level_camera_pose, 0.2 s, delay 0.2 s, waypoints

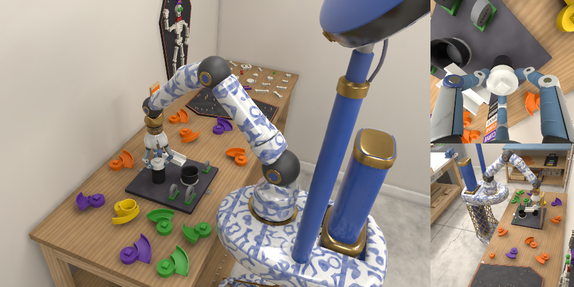R -187 888 1065, 2 100 -1, -98 2 21, 49, tips 0 -32 146, 28 16 146, -28 16 146. Base. Camera 999, 3 59 80, 100 -5 0
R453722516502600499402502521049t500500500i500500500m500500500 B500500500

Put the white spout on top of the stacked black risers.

R453726516501600499402501521034t500526489i467482481m534481481
